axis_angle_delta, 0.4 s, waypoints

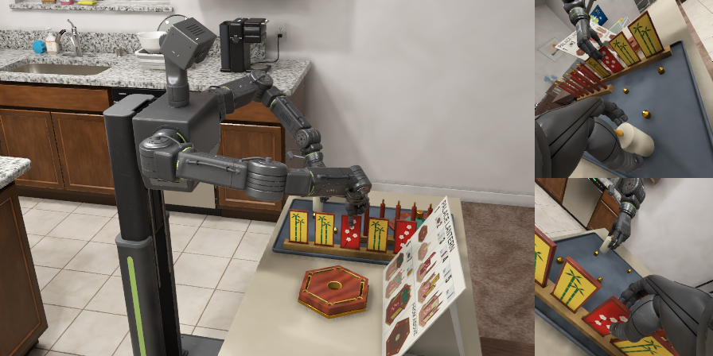R 564 22 124, 0 0 -100, 0 100 0, 26, tips 12 20 105, 20 59 105, 5 59 105, -8 34 56, -18 33 50. L 426 280 66, -1 0 -100, -64 77 1, 54, tips 13 -6 105, 20 -73 106, 5 -73 105, -8 -34 56, -18 -33 50. Base. Camera 676 -1486 979, -21 88 -43, 97 23 -2

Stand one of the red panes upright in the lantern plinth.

right position: 0.0 -0.1 0.0; rotation: 0.58 0.27 -0.77 0.4; gripper: 2.6; thumb: 0.0 0.0 0.0; index: 0.0 0.0 0.0; middle: 0.0 0.0 0.0; ring: 0.0 0.0 0.0; little: 0.0 0.0 0.1
left position: 0.0 0.0 -0.1; rotation: -0.58 -0.81 0.06 0.8; gripper: 4.1; thumb: 0.2 -0.9 0.0; index: -0.2 0.9 0.0; middle: -0.2 1.0 0.0; ring: 0.0 0.0 0.0; little: 0.0 0.0 0.0
base: 0.0 0.0 0.0
